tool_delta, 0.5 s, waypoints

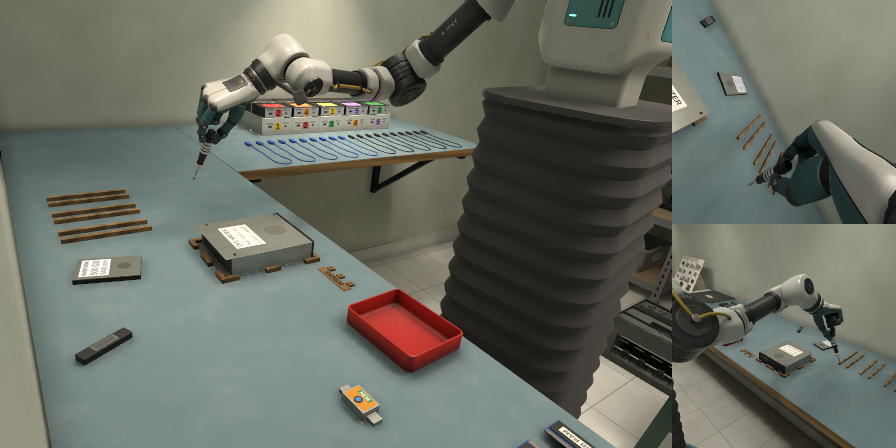R -233 248 960, -41 89 18, -68 -17 -71, 3, tips 18 34 124, 15 61 125, 7 44 66, -9 41 58, -20 39 54. Base. Camera 1226, 4 40 92, 100 -9 0

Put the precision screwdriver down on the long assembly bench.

R500530554507467477497t500510497i502488496m500500500r500500500l501500500 B500500500
